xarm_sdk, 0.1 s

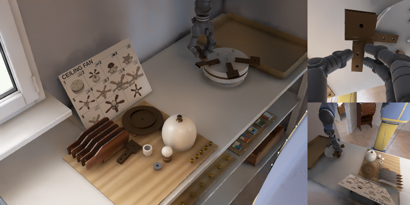R 851 -531 1005, -2 -1 -100, -38 -92 2, 21, tips 0 -23 176, 15 20 178, -15 20 177. Base. Camera -21 677 1996, 53 -53 -66, -72 -69 -3
arm.set_servo_cartesian([851.1, -530.8, 1005.4, 179.1, 0.7, -22.6])
arm.set_gripper_position(115)
arm.move_thumb(0.0, -23.3, 176.2)
arm.move_index(15.2, 20.1, 177.9)
arm.move_middle(-15.2, 19.6, 177.4)
base.move(0.0, 0.0, 0.0)

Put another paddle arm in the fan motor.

arm.set_servo_cartesian([866.3, -594.6, 1010.5, 178.6, -0.1, -16.0])
arm.set_gripper_position(34)
arm.move_thumb(0.0, -8.1, 170.6)
arm.move_index(15.2, 8.2, 173.9)
arm.move_middle(-15.2, 10.2, 174.1)
